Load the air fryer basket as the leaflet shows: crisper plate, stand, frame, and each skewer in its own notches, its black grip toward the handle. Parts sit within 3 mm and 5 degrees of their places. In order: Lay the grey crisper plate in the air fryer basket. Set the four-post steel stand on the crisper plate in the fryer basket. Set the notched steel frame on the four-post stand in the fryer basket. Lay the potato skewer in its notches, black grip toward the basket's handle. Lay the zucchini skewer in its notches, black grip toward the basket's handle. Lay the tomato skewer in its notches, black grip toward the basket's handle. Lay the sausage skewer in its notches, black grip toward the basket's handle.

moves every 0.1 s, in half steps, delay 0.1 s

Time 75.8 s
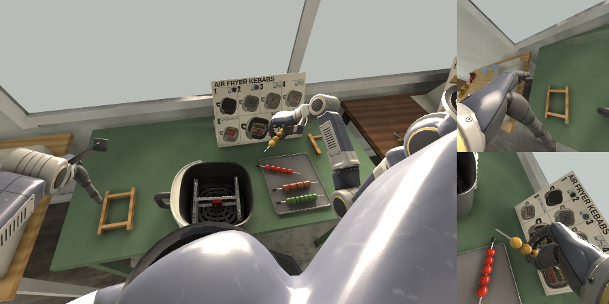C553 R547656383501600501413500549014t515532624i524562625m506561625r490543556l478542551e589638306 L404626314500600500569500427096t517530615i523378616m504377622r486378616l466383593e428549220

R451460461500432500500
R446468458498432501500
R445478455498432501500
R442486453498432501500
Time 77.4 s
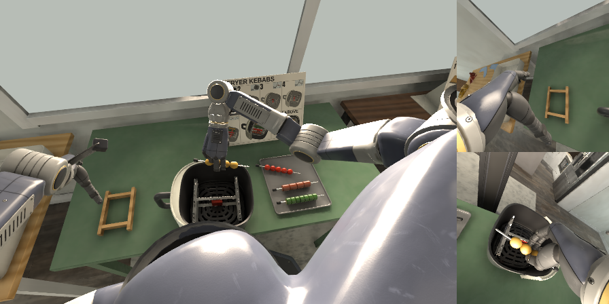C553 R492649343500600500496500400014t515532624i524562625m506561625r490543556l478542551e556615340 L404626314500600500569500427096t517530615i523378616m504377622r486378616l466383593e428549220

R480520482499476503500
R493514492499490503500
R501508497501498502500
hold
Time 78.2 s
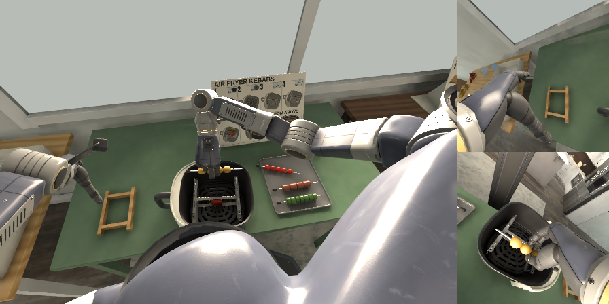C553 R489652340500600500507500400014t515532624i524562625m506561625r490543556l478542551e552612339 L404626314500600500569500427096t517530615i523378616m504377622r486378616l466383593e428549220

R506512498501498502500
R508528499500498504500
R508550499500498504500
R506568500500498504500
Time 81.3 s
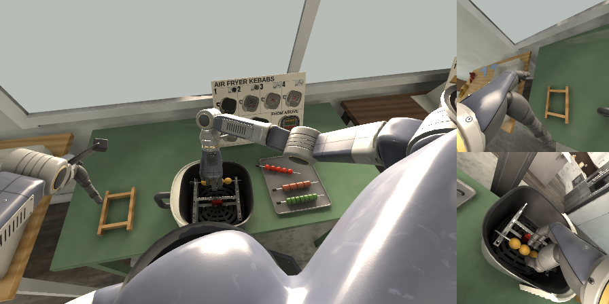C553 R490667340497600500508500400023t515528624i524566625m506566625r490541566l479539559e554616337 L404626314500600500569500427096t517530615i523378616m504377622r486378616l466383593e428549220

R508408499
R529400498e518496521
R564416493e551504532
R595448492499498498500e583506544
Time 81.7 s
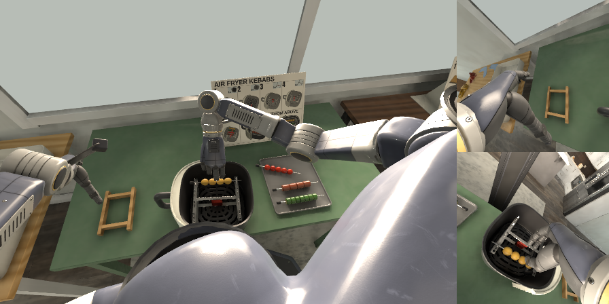C553 R498647339496600500508501400023t515528624i524566625m506567625r490541566l479539559e561616341 L404626314500600500569500427096t517530615i523378616m504377622r486378616l466383593e428549220

R615478489499496498500e604506544
R623496486499496496500e614506532
R625504485499496496500e615502521
R625506485499496496500e616496512
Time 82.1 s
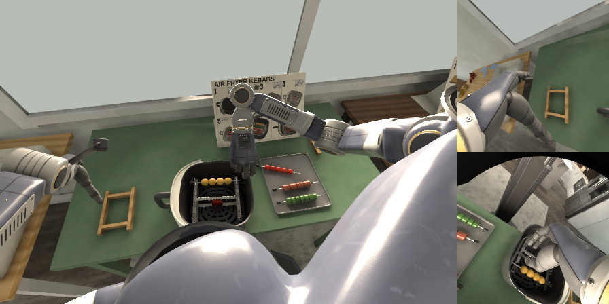C553 R522645337497600501511502401023t515528624i524566625m506567625r490541566l479539559e586618347 L404626314500600500569500427096t517530615i523378616m504377622r486378616l466383593e428549220

R625506485497496497500e616492501
R621514487497496497500e618484494
R619530487499496496500e620466496
R613548488499496496500e620448496
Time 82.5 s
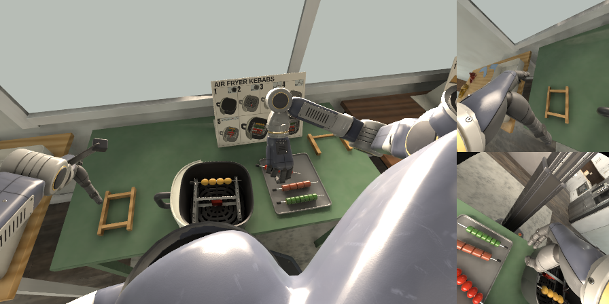C553 R551649333498600501514501401023t515528624i524566625m506567625r490541566l479539559e613615345 L404626314500600500569500427096t517531615i523378616m504377622r486378616l466383593e428549220

R603566489499496498500e610434497
R591580492499496498500e586444489 L502502499
R578588492e560474473
R557582493497498499500
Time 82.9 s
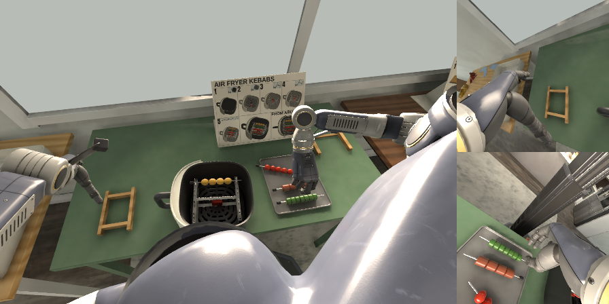C553 R568664331499600501517501401023t515528624i524566625m506566625r490541566l479539559e633605340 L404626314500600500569500427096t517531614i523378616m504377622r486378616l466383593e428549220

R533566496499498498500
R515544499
R506524498
R504512499
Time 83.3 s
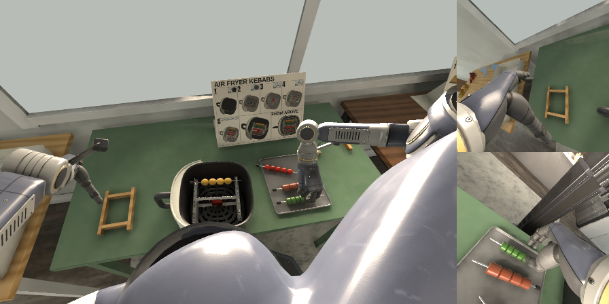C553 R572675331500600500517500402023t515528624i524566625m506567625r490541566l479539559e634607337 L404626314500600500569500427096t517531614i523378616m504377622r486378616l466383593e428549220

hold
hold
hold
R502510499t500494500i500506500m500506500
R502522499
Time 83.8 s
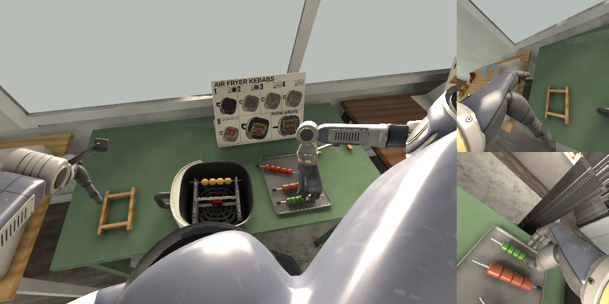C553 R572675331500600500517500402024t515527624i524567625m506567625r490541566l479539559e634607337 L404626314500600500569500427096t517531614i523378616m504377622r486378616l466383593e428549220

R500536500
R500542500
R502542499
R502536499
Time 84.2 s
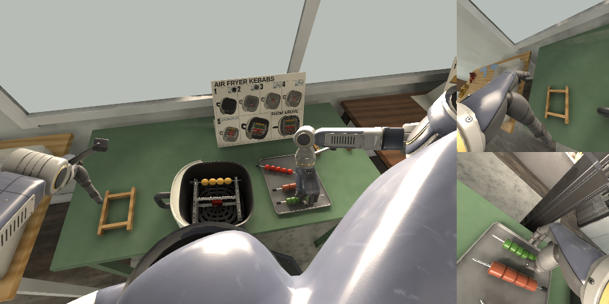C553 R572683331500600500517500402035t514522624i524572625m506572625r490541566l479539559e632610337 L404626314500600500569500427096t517531614i523378616m504377622r486378616l466383593e428549220

R501528497
R501520497
R502512499
R502506499
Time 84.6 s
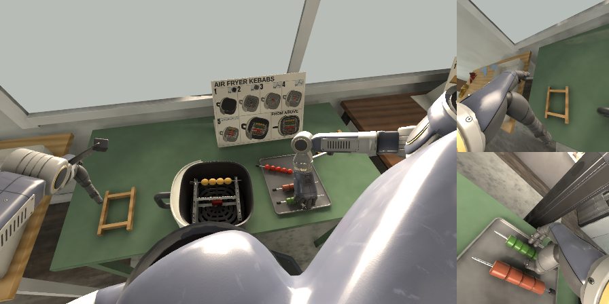C553 R572688331500600500517500402035t514522624i524572625m506572625r490541566l479539559e631611336 L404626314500600500569500427096t517531614i523378616m504377622r486378616l466383593e428549220

R502502499498500501500
hold
hold
Rt501504500i500496500m500496500
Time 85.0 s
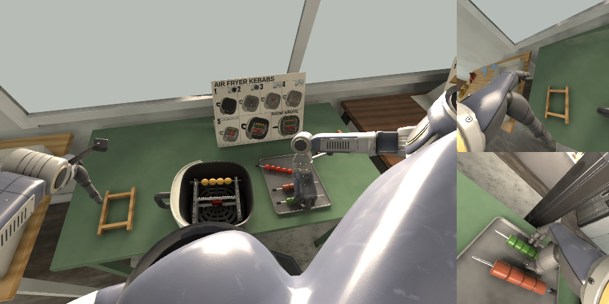C553 R572688331500600499517500402035t514522624i524572625m506572625r490541566l479539559e631611336 L404626314500600500569500427096t517531614i523378616m504377622r486378616l466383593e428549220

Rt501505500i500495500
Rt500505500i500495500m500495500
Rt500504500i500495500m500495500
Rt500504500i500495500m500495500
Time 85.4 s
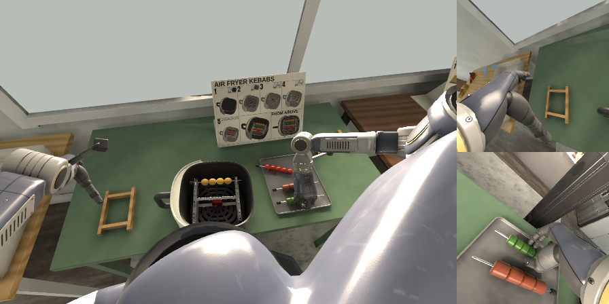C553 R572688331500600500517500402023t515528624i524565625m506566625r490541566l479539559e631611336 L404626314500600500569500427096t517531614i523378616m504377622r486378616l466383593e428549220

Rt500504500i500495500m500495500
Rt500501500i500499500m501500500
Rt500505498i499498499m500499499r500500499
Rt501510497i499497498m500497498r500500497l500501498
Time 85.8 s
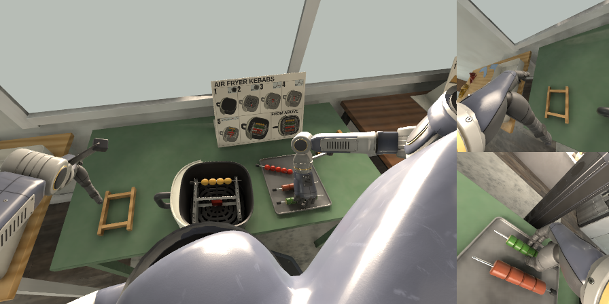C553 R572688331500600500517500402021t515528624i524564626m507565625r490541566l479539559e631611336 L404626314500600500569500427096t517531614i523378616m504377622r486378616l466383593e428549220

Rt501512497i499495498m499495498l501500497
Rt501510497r500500497l501501497
R501502497r500500497l501501498
Rm500495498r500500497l500500498
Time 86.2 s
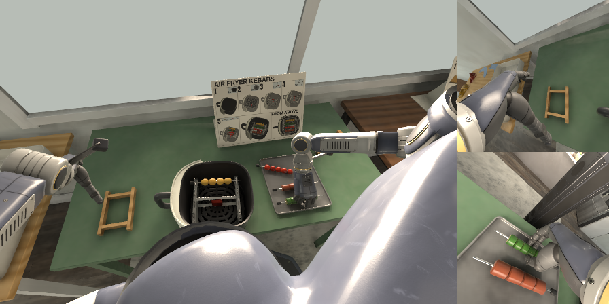C553 R572688331500600500517500402019t515530624i523564625m506565625r490541562l479540556e631611336 L404626314500600500569500427096t517531614i523378616m504377622r486378616l466383593e428549220

Rr500500497l500500498
hold
Rr500501497l500501498
R502494499
R500478500
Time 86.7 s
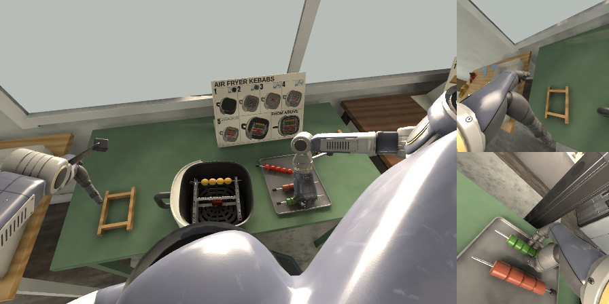C553 R572688331500600500517500402019t515530624i523564625m506564625r490541558l479541553e631611336 L404626314500600500569500427096t517531614i523378616m504377622r486378616l466383593e428549220

R496446500r499501498l500501498
R491412499
R482394498502502499500
R471390498e496470534
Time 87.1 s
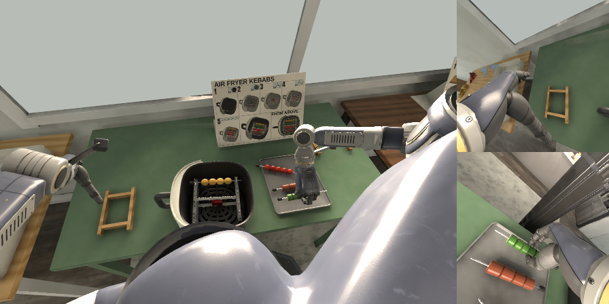C553 R570670331500600500517500401019t515530624i523564625m506564625r490542556l478542551e633607338 L404626314500600500569500427096t517531614i523378616m504377622r486378616l466383593e428549220

R456394497503504501500e478454560
R439404497503504501500e457460567
R418430497502504499500e425484562
R395458494503504501500e400496557
